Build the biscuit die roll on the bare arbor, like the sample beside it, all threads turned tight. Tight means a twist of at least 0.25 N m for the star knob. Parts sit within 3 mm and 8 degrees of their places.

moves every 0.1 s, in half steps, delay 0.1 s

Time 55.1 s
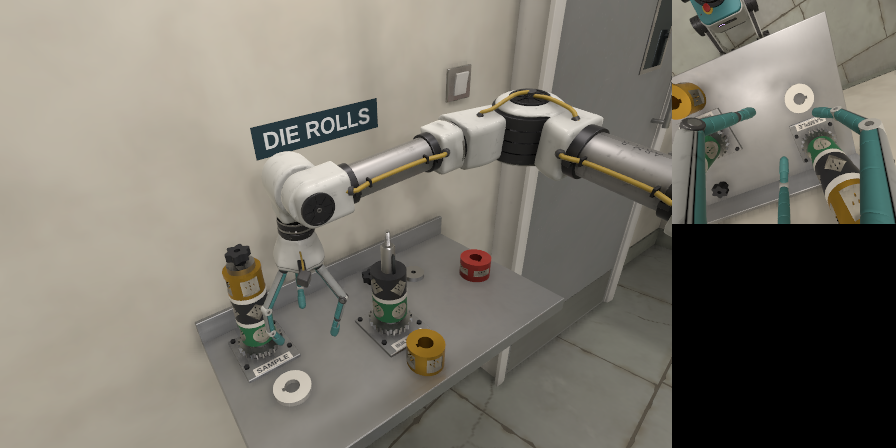C529 R473630387495600502407495536097t500445700i548528699m452528699e567548399

R452604462499512496500
R474580475
R490554488
R496532495
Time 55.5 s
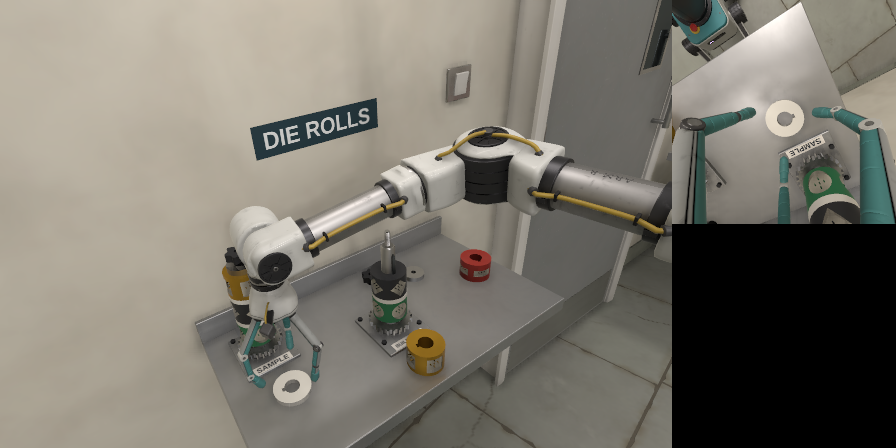C529 R464648380501600500411501545097t500445700i548528699m452528699e554559391

R500516497
hold
hold
hold
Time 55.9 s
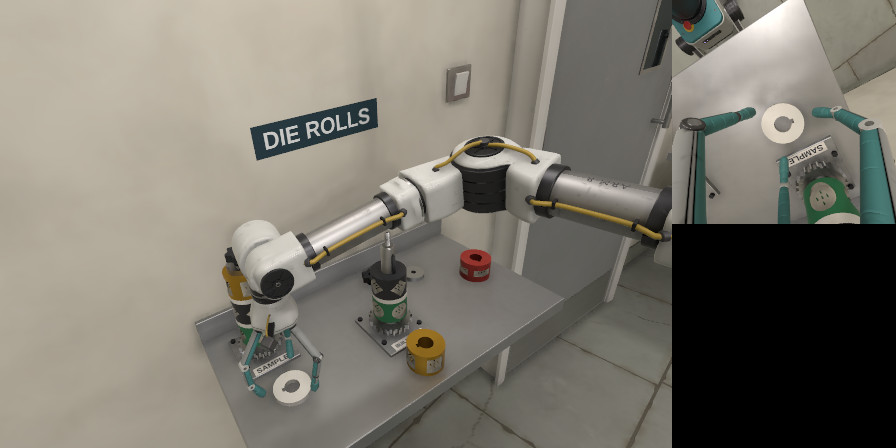C529 R463652379500600500411500545097t500445700i548528699m452528699e553561391

hold
hold
R500510497t500502500i497499500m503498500
R500524497t500505500i496497500m505497500
R502532499i496497500
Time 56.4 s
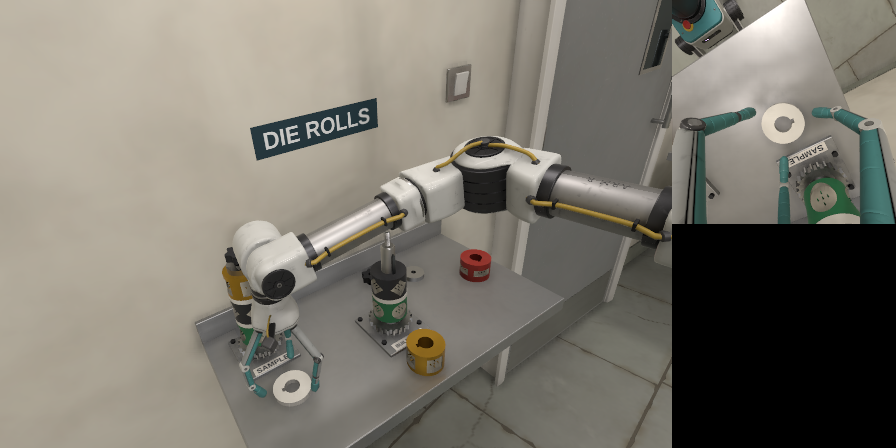C529 R464653379500600500411500545095t500446700i546527699m454527699e554561391

R500532497t500505500i496497500m504497500
R500524497t500505500i495498500m504497500
R500516497t500505500i495498500m504497500
Rt500505500i496498500m504498500
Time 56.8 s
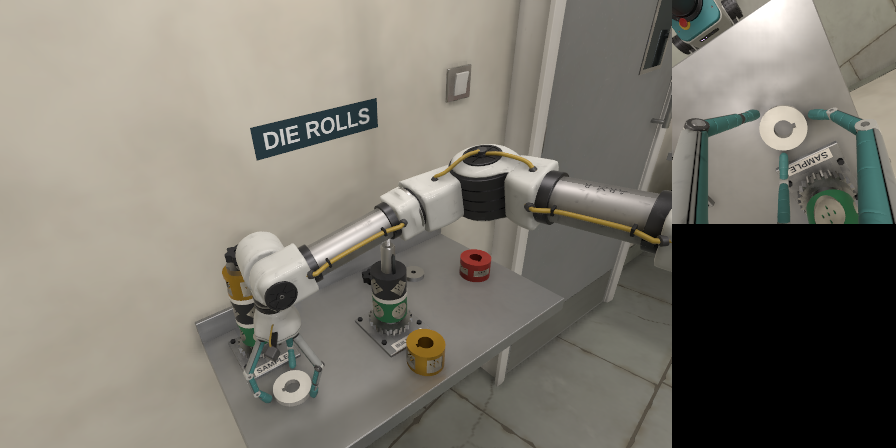C529 R464658379500600500411500545082t500453700i541524699m459523699e553564391

Rt500505500i496497500m504498500
Rt500505500i496497500m504498500
Rt500505500i496497500m504498500
Rt500501500i499500500m501500500
Rt500509498i488493498m512493498
Rt500518496i477487495m523486495
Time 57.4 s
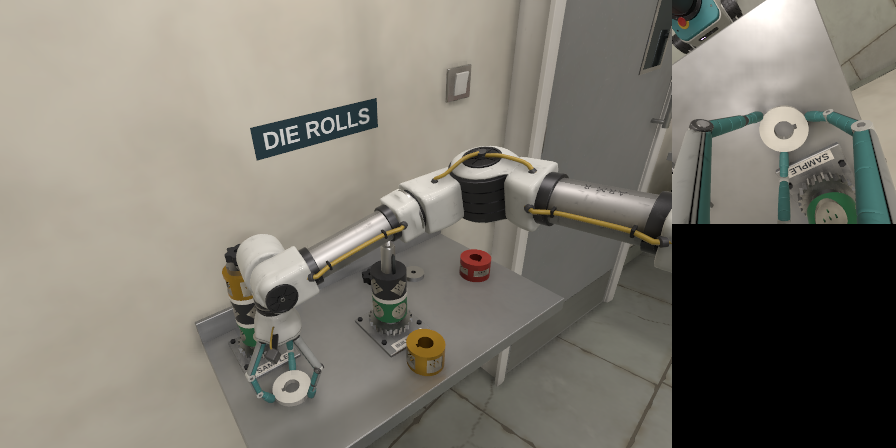C529 R464659379500600500411500545073t500458700i537521700m462522699e553565391

Rt500525494i468482491m532481491
Rm531481492
Ri470481491
R502486499
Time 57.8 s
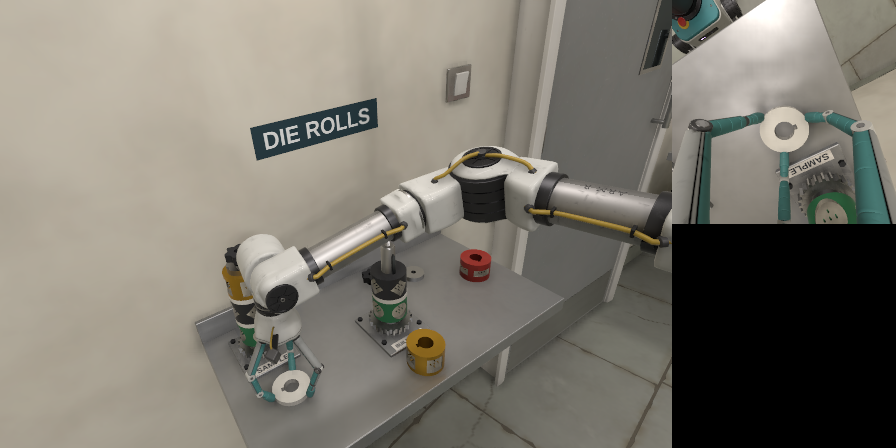C529 R464659379500600500411500545069t500460699i535521699m464522699e553565391

R503462500e501478502
R512430508501496502500e516456513
R530398519503486503500e540438529
R549380530508470509500e571428547
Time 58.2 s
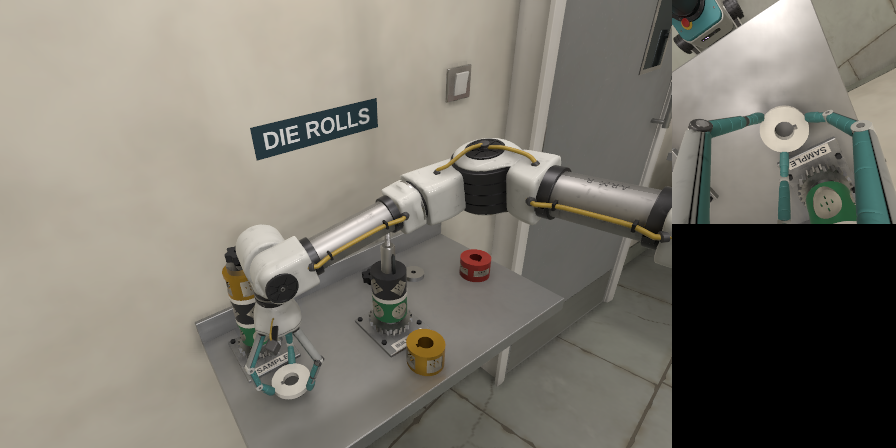C529 R465652380499600501410499544069t500460699i535521699m464522699e554562391

R564372538513450515500e596424558
R569374541521432519500e616428559
R571382540525422521500e621430552
R568388540528416518500
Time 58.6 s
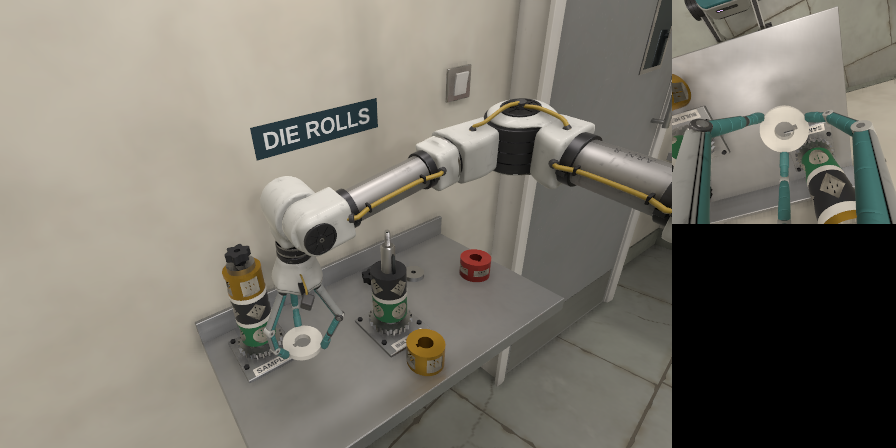C529 R473633387490599507402489518069t500460699i535521699m464522699e568550400

R568390540527414511500
R566390541525412502500
R565388542520412493500
R562390545515412484500
